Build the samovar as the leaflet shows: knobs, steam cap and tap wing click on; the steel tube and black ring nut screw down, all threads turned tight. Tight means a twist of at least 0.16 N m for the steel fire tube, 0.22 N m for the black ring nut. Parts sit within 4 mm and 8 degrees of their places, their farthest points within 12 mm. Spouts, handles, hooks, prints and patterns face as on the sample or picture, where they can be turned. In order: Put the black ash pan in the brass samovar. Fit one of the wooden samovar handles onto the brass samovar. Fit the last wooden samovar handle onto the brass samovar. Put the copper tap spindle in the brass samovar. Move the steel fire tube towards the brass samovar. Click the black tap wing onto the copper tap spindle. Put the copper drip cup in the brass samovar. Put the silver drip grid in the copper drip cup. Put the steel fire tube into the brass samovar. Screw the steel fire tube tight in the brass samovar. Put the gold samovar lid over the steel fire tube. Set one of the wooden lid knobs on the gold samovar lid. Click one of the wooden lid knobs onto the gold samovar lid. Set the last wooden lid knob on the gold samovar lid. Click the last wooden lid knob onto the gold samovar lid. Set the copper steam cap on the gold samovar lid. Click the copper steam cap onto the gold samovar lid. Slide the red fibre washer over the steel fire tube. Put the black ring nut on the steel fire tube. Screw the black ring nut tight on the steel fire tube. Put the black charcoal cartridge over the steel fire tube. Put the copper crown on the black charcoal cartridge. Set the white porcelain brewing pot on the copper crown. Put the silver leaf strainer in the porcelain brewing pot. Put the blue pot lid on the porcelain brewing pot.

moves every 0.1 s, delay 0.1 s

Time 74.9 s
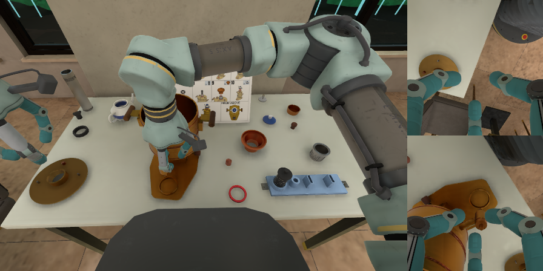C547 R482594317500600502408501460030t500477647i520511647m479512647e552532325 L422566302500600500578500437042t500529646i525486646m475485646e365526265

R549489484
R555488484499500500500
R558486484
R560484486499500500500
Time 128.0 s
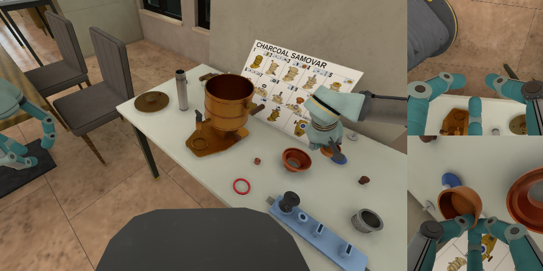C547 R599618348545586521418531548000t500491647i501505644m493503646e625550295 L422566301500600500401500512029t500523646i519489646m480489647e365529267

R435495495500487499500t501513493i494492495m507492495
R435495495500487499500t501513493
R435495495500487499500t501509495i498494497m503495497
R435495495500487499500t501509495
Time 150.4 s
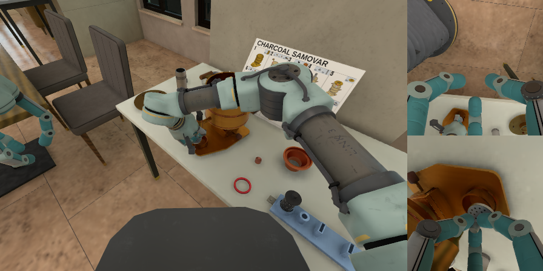C547 R493623362533586540406525524006t500490646i510506646m489506646e540552326 L422564301500600500401500512029t500523646i519489646m480489647e366527267

R509505508
R508506507
R505507504
R503507502
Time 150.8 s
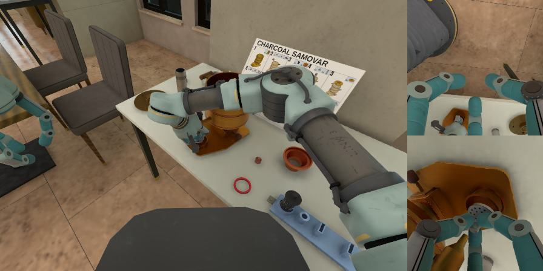C547 R496625365533586539406525524006t500490646i510506646m489506646e542554326 L422564301500600500401500512029t500523646i519489646m480489647e366527267

R501507500
R501507499i491494495m510494494
R501505499
R501503499
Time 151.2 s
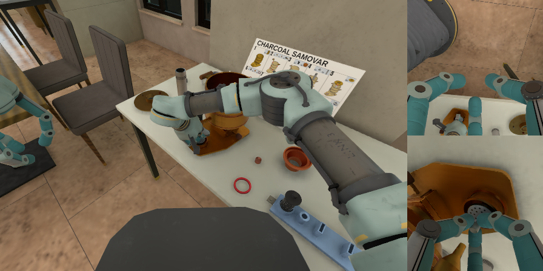C547 R497628365533586539406525524006t500490646i510506646m489506646e542556326 L422564301500600500401500512029t500523646i519489646m480489647e366527267

hold
hold
R501500499499500500500t500506497i493496496m507496496
R501499499t500502499i498499499m503499499
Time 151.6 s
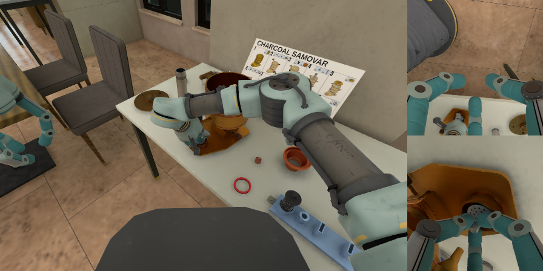C547 R497629366533586540406525524006t500490646i510505646m489506646e542557326 L422564301500600500401500512029t500523646i519489646m480489647e366527267

Rt500499500i501500500m499500500
Rt500498500i502501500m498501500
Rt500498500i502501500
hold
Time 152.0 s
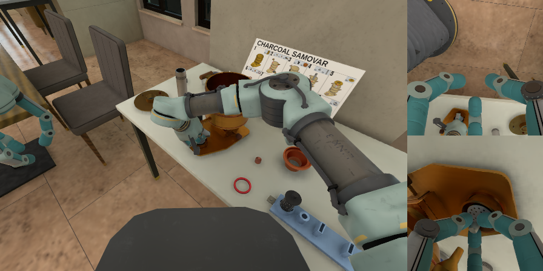C547 R497629365533586539406526524010t500487646i510505646m487507646e542557326 L422564301500600500401500512029t500523646i519489646m480489647e366527267

Ri503501501
R501497499i503502501
R501495499
R501492499i504502501
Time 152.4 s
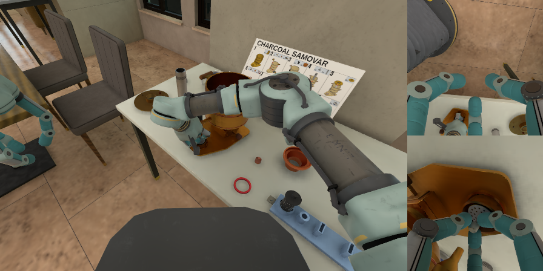C547 R497629365533586539406526524012t500487646i511506646m487507646e542557326 L422564301500600500401500512029t500523646i519489646m480489647e366527267

R501489499
R500488498t500499500i500499500
R498488496i499500500
R496489493t500498500
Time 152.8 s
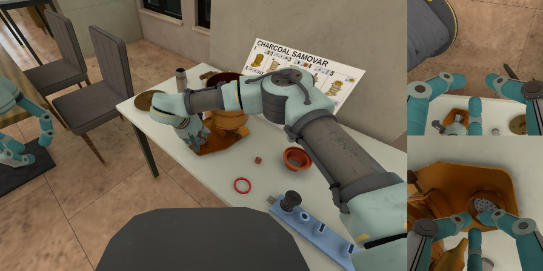C547 R496626365533586539406526524014t500486646i514507646m487507646e542555326 L422564301500600500401500512029t500523646i519489646m480489647e366527267

R495489492
R494490491m500501500
R494491491
R494492490
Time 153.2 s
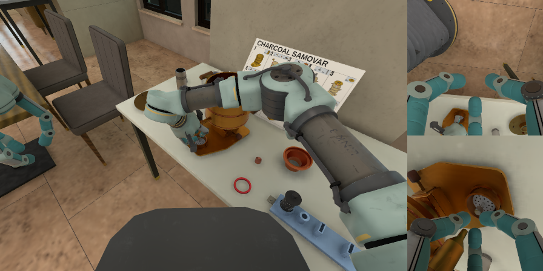C547 R494622363533586539406526524014t500485646i513507646m487508646e541552326 L422564301500600500401500512029t500523646i519489646m480489647e366527267

R495493490
R496492490
R499491490499499500500
R502490490498499501500
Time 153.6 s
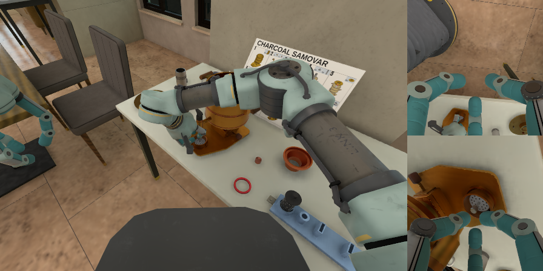C547 R492620359533586539406526524015t500484646i513507646m487508646e540550326 L422564301500600500401500512029t500523646i519489646m480489647e366527267

R505491490498499501500
R507491490498498501500
R509490489498498501500
R512489488497498501500
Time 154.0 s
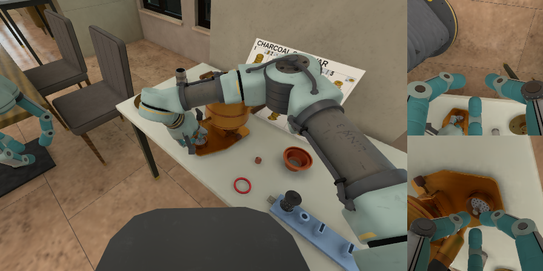C547 R494617356532587537406525521015t500484646i513507646m487508646e542548326 L422564301500600500401500512029t500523646i519489646m480489647e366527267

R515488486496497501500
R519487485496497501500
R523485484495496501500
R528481483495496501500
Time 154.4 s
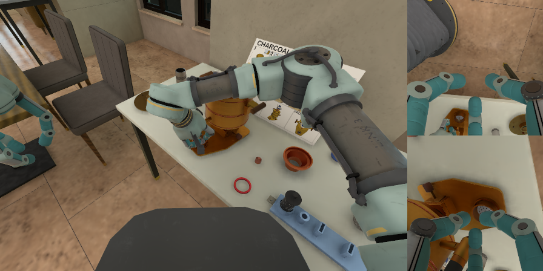C547 R499613351529589534405525517015t500484646i513507646m487508646e549544327 L422564301500600500401500512029t500523646i519489646m480489647e366527267

R533477482494494502500
R538474480493494502500
R542471479492493503500
R546469477491492503500
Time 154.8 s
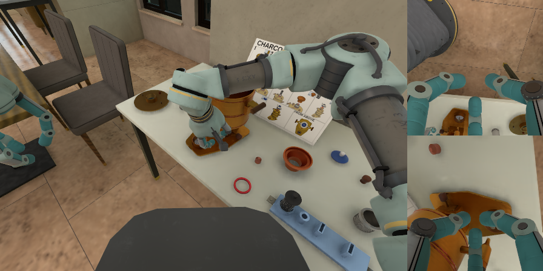C547 R509606345525592530403524509015t500484646i513507646m487508646e563539326 L422564301500600500401500512029t500523646i519489646m480489647e366527267

R548468475491492503500
R549469473491492503500
R549470472492492503500e557482474
R549470471492491503500
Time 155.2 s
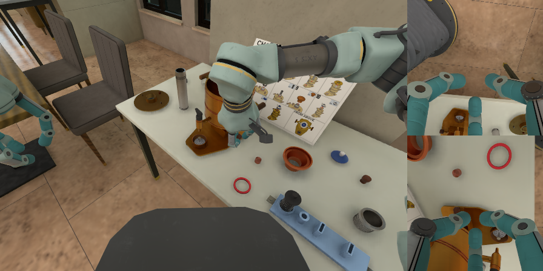C547 R528594335518596522402520495015t500484646i513507646m487508646e584533320 L422564301500600500401500512029t500523646i519489646m480489647e365527267

R549470470492491504500
R549470469492491504500
R549471469492491504500
R548471469493491504500
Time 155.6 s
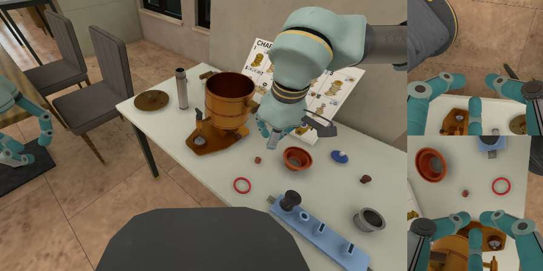C547 R543585326512598515402514484015t500484646i513507646m487508646e605527308 L422564301500600500401500512029t500523646i519489646m480489647e365527267

R548471470493491504500
R548471469493491504500
R547471470493491504500
R543473472494492504500
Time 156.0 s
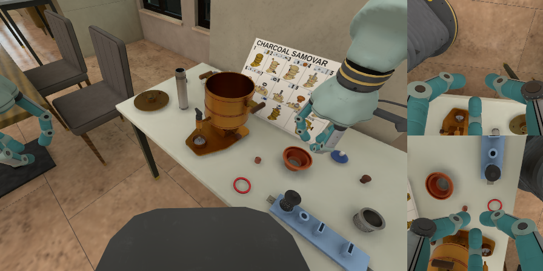C547 R562573314504600506405506470015t500484646i513507646m487508646e623526290 L422564301500600500401500512029t500523646i519489646m480489647e365527267

R537476476495493503500
R527482482496495502500
R517488488
R508494494499498500500
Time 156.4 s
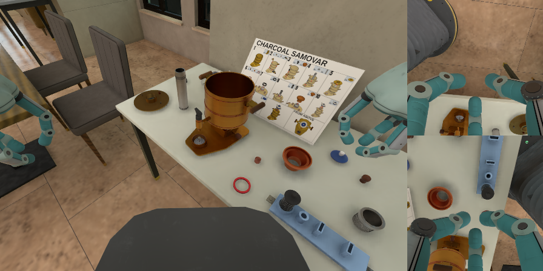C547 R575565306500600501407500462015t500484646i513507646m487508646e633527274 L422564301500600500401500512029t500523646i519489646m480489647e365527268

hold
hold
hold
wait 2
R499499499
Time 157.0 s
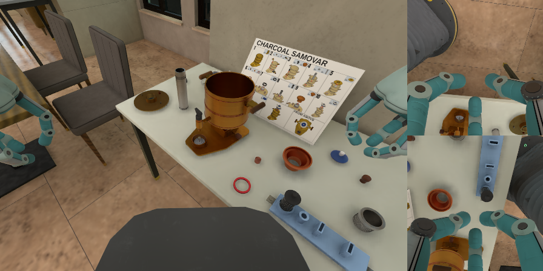C547 R576565305500600500408500461015t500484646i513507646m487508646e635527272 L422564301500600500401500512029t500523646i519489646m480489647e365527268

hold
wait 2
B500500499
B501503491
B503509475
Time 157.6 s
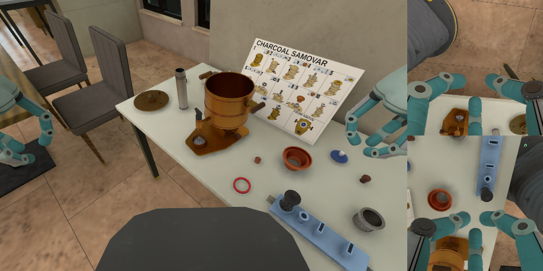C547 R576565305500600500408500461015t500484646i513507646m487508646e634527272 L422564301500600500401500512029t500523646i519489646m480489647e365527267

B505515457
B507520443
B509523434
B509525431
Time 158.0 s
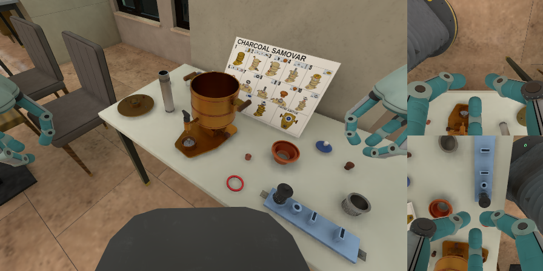C547 R576565305500600500408500461015t500484646i513507646m487508646e634527273 L422564301500600500401500512029t500523646i519489646m480489647e365528268

B509523433
B507520441
B506515454
B503510471
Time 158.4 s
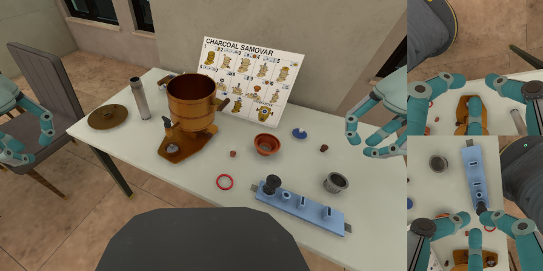C547 R576565305500600500408500461015t500484646i513507646m487508646e635527272 L422564301500600500401500512029t500523646i519489646m480489647e366527268

B502505486
B503504487
B506508474
B510513455
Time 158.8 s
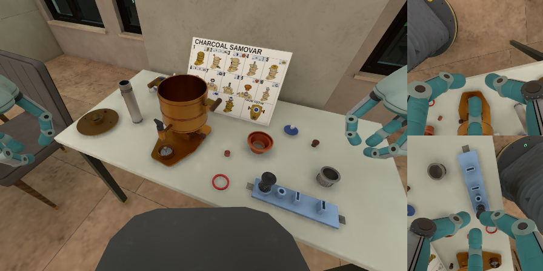C547 R576565305500600501408500461015t500484646i513507646m487508646e635527272 L422564301500600500401500512029t500523646i519489646m480489647e365528268

B514518441
B517520433
B517521431
B516519435
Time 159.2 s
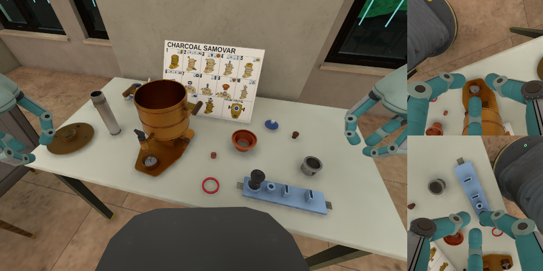C547 R576565305500600500408500461015t500484646i513507646m487508646e635527275 L422564302500600500401500512029t500523646i519489646m480489647e365527264

B513516444
B510512457
R502499498 B506507475
hold
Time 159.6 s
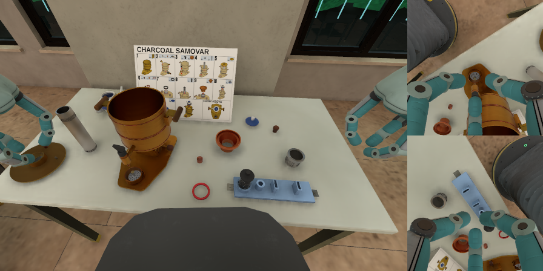C547 R576565304500600500408500461015t500484646i513507646m487508646e635527273 L422564301500600500401500512029t500523646i519489646m480489647e365527265

hold
hold
hold
hold
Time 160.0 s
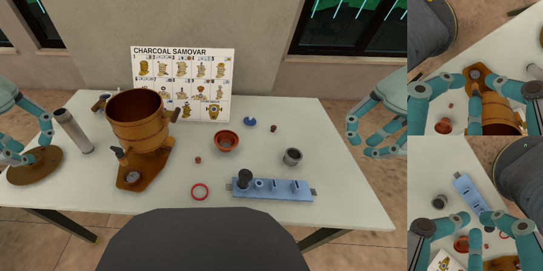C547 R576565305500600501408500461015t500484646i513507646m487508646e634527272 L422564301500600500401500512029t500523646i519489646m480489647e365527268

hold
hold
hold
L498500503500498500500t500503500i504498500m497498500
